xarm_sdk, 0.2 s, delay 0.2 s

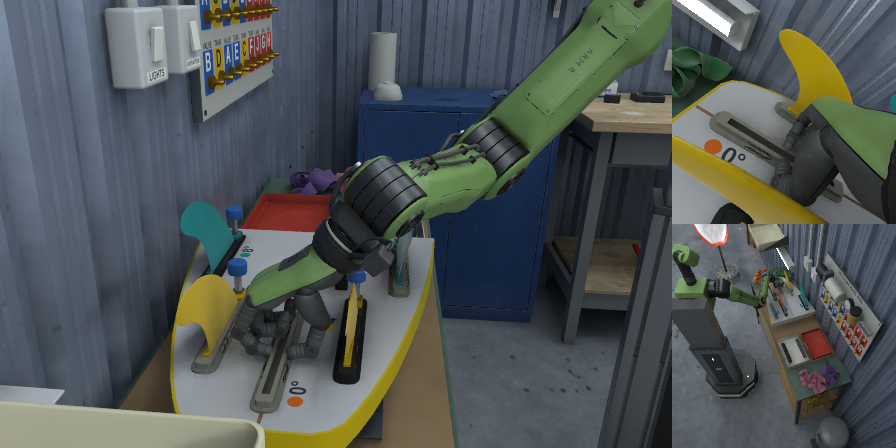R 520 -514 97, 4 -2 -100, 34 -94 3, 5, tips 18 32 106, 19 61 108, 6 43 70, -10 40 62. Base. Camera 1012 -217 485, -84 -39 -36, -43 90 1
arm.set_servo_cartesian([519.6, -514.2, 97.1, 178.1, -1.5, 19.8])
arm.set_gripper_position(44)
arm.move_thumb(18.2, 32.1, 105.9)
arm.move_index(18.7, 60.9, 107.7)
arm.move_middle(6.1, 43.3, 69.6)
arm.move_ring(-10.0, 40.4, 61.8)
base.move(0.0, 0.0, 0.0)

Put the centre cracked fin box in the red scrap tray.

arm.set_servo_cartesian([519.9, -513.7, 99.2, 178.0, -1.5, 19.8])
arm.set_gripper_position(0)
arm.move_thumb(18.9, 40.9, 101.8)
arm.move_index(20.3, 51.0, 103.4)
arm.move_middle(6.1, 43.3, 64.6)
arm.move_ring(-10.0, 41.4, 57.3)
